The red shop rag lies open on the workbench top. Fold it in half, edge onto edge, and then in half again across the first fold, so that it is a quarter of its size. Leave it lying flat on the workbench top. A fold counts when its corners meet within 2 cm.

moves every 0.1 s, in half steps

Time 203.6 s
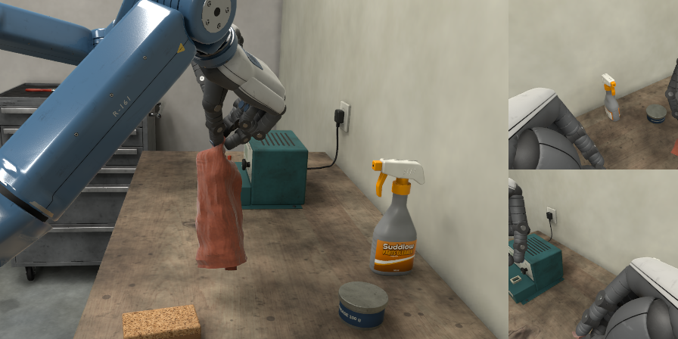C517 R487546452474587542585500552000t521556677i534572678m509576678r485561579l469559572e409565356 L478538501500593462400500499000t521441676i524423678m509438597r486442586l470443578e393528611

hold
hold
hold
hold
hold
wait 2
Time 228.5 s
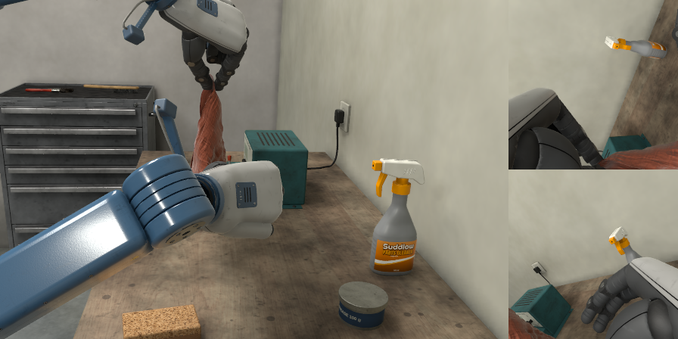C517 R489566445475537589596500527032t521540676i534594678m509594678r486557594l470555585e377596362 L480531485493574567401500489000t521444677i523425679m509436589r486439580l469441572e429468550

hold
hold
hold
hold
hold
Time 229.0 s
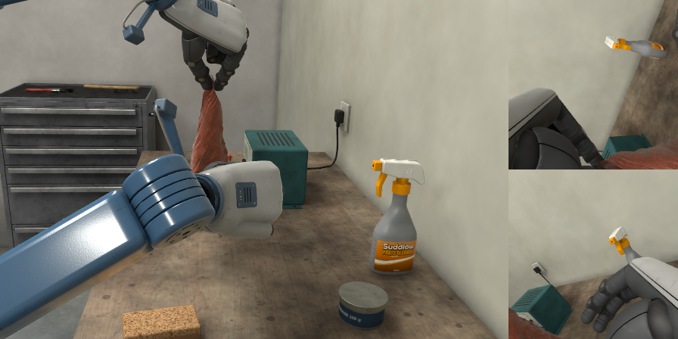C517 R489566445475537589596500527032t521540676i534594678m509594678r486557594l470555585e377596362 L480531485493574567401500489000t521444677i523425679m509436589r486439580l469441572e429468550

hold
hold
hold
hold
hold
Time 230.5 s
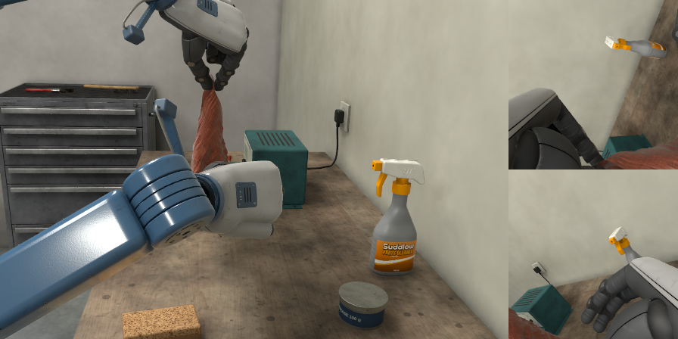C517 R489566445475537589596500527032t521540676i534594678m509594678r486557594l470555585e377596362 L480531485493574567401500489000t521444677i523425679m509436589r486439580l469441572e429468550

hold
hold
hold
hold
hold
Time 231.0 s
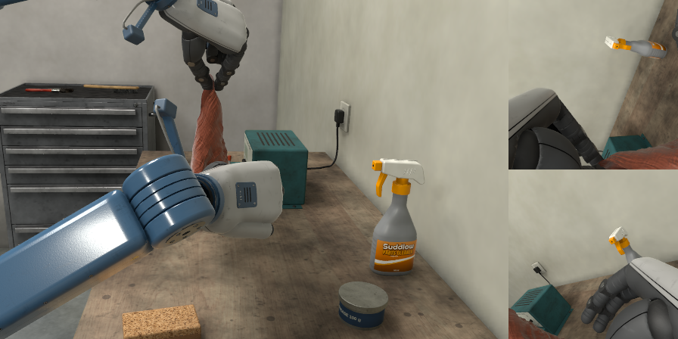C517 R489566445475537589596500527032t521540676i534594678m509594678r486557594l470555585e377596362 L480531485493574567401500489000t521444677i523425679m509436589r486439580l469441572e429468550

hold
hold
hold
hold
hold
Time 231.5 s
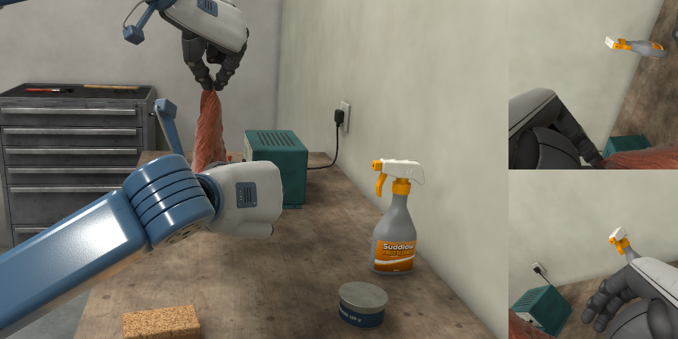C517 R489566445475537589596500527032t521540676i534594678m509594678r486557594l470555585e377596362 L480531485493574567401500489000t521444677i523425679m509436589r486439580l469441572e429468550

hold
hold
hold
hold
hold
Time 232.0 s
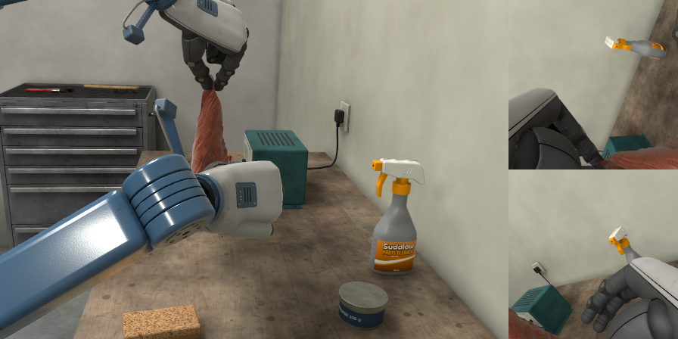C517 R489566445475537589596500527032t521540676i534594678m509594678r486557594l470555585e377596362 L480531485493574567401500489000t521444677i523425679m509436589r486439580l469441572e429468550

hold
hold
hold
R496498499i500499500m500498500 L498498498498498500500e499492496
R494500501t500504500i500496500m500496500 L500496500494494497500e497484495
R491500507500502500500m500496500 L502492502491488495500e494478497
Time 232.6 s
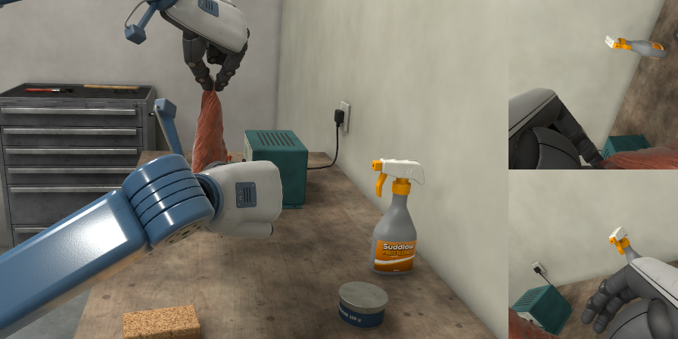C517 R489566445475537589596500527030t521541676i534592678m509592678r486557594l470555585e377596362 L480531485492575565401501488000t521443677i523425679m509436589r486439580l469441572e428466550

R488500510500504500500t500499500i500501500m500499500 L501490504487482492500e492474497
R486500514500504500500t500503499i499499500m500497499r500501499l500501499 L503488507483476492500e488466498
R486500514502504500500t500499500i500499500m500499500r500501500l500501500 L503486508481474489500e488468500
R486502516502504500500t500501500i500499500m500499500 L505486509479474489500e488470502
R486502516502504500500t500506499i500498499m500497499r500500498l501500498 L505486509479472489500e488472502
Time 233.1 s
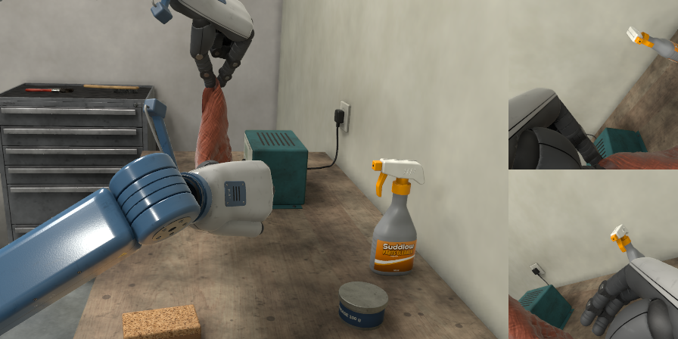C517 R486567448478537590597500524025t521543676i534590678m509589678r486558593l469556585e374599363 L481529487487585551406505467000t521444677i523425679m509436589r486439580l469441572e425457551

R486502516502504500500t501513497i499495499m500494498r500500496l501500496 L505486509479472491500e488470502
R486500514502504500500t501513497i499495499m500494498r500500496 L503486507481472491500e488472502
R484500516500504498500t500494502i500503501m500504501r500500503l500499502 L503486508481472489500e486470502
R484502516502504500500i501503501m500506502r500500503l500500503 L503488508481472489500e484470502
R486502514502504500500r500500503 L503488508479474489500e483470504
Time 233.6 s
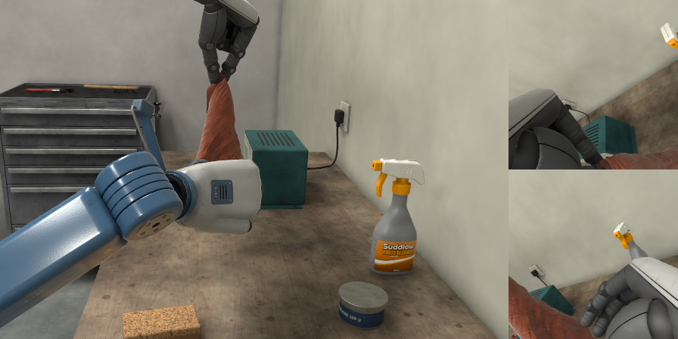C517 R484568453481536591598500520016t522550675i533588677m509586677r486557592l470555583e370602366 L483527488485593533416506445000t521444677i523425679m509436589r486439580l469441572e420447553

R486502514502504500500l500500501 L503488508479474489500e483470504
R486502514500504500500 L501488508481474491500e486474502
R486502514500504500500 L501488506485476492500e491488505
R488500510502504500500 L499490504487480492500e499502508
R491500507 L500494502489486494500e503508508
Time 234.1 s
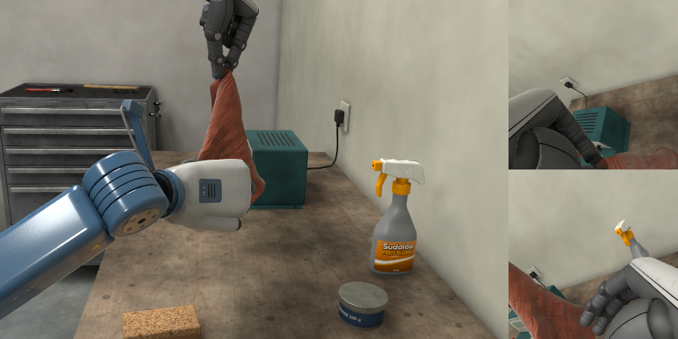C517 R481569457485535592599500516024t522543677i534589678m509589678r486557593l470555584e366604368 L484525490488598513433502426000t521444677i523425679m509436589r486439580l469441572e416441556

R493500505 L500496502492490497500
hold
R496500499 L498498498500498500500
hold
hold
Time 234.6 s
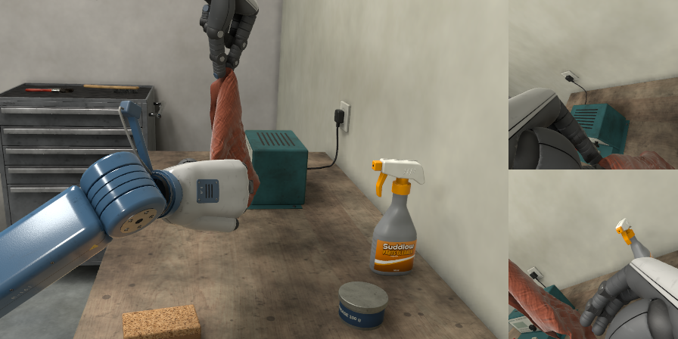C517 R480569458485535593599500516024t522543677i534589678m509589678r486557593l470555584e365604369 L484525490489599509436500423000t521444677i523425679m509436589r486439580l469441572e415441557

hold
hold
hold
hold
hold
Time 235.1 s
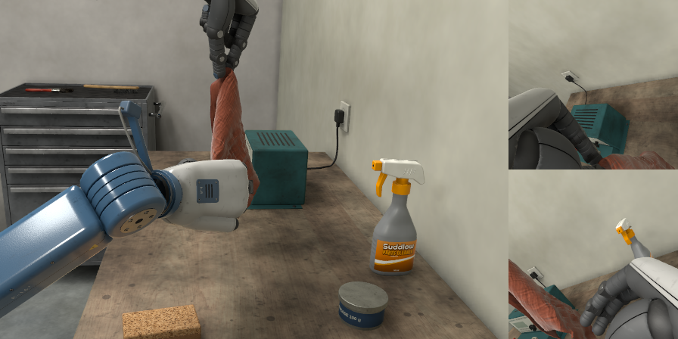C517 R480569458485535593599500516024t522543677i534589678m509589678r486557593l470555584e365604369 L484525490489599509436500423000t521444677i523425679m509436589r486439580l469441572e415441557

L496498497
hold
hold
hold
hold
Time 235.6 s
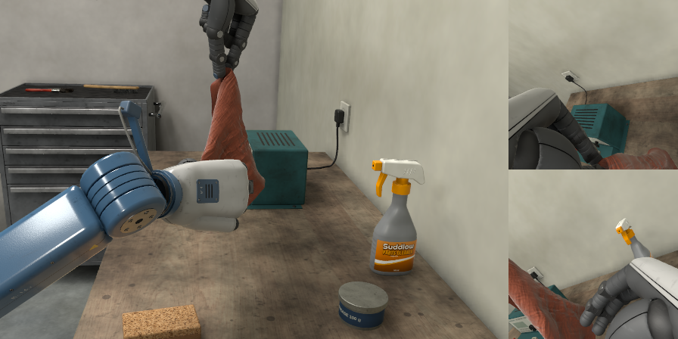C517 R480569458485535593599500516024t522543677i534589678m509589678r486557593l470555584e365604369 L484525490489599509436500423000t521444677i523425679m509436589r486439580l469441572e415441557

hold
hold
hold
hold
hold
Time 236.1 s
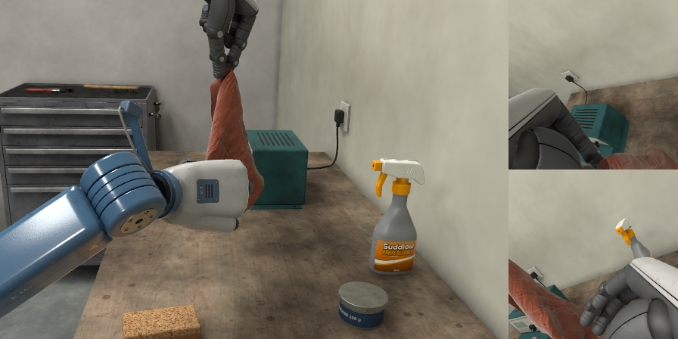C517 R480569458485535593599500516024t522543677i534589678m509589678r486557593l470555584e365604369 L484525490489599509436500423000t521444677i523425679m509436589r486439580l469441572e415441557

hold
hold
hold
hold
hold
